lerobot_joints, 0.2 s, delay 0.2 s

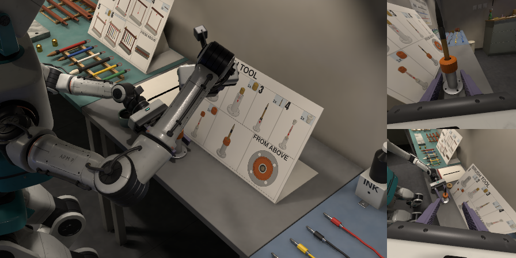R joints 104 61 -72 84 125 -91 139, 493 -243 341, 16 65 -74, 97 -24 0, 70. L joints 29 25 -51 101 63 -33 153, 498 -90 35, 39 -86 -34, -91 -41 -1, 56. Torso joints 247. Camera 51 -1197 1075, 32 71 -63, 91 -41 0
{"right_j1.pos": 103.9, "right_j2.pos": 60.9, "right_j3.pos": -71.8, "right_j4.pos": 84.1, "right_j5.pos": 125.4, "right_j6.pos": -91.0, "right_j7.pos": 138.7, "right_grip.pos": 55, "left_j1.pos": 29.0, "left_j2.pos": 24.6, "left_j3.pos": -50.8, "left_j4.pos": 100.7, "left_j5.pos": 63.4, "left_j6.pos": -32.6, "left_j7.pos": 152.9, "left_grip.pos": 44, "t1.pos": 247.5}

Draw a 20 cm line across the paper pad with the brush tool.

{"right_j1.pos": 103.9, "right_j2.pos": 60.9, "right_j3.pos": -71.8, "right_j4.pos": 84.1, "right_j5.pos": 125.4, "right_j6.pos": -90.9, "right_j7.pos": 138.6, "right_grip.pos": 55, "left_j1.pos": 29.0, "left_j2.pos": 27.4, "left_j3.pos": -49.8, "left_j4.pos": 104.5, "left_j5.pos": 63.4, "left_j6.pos": -33.8, "left_j7.pos": 155.1, "left_grip.pos": 57, "t1.pos": 247.8}
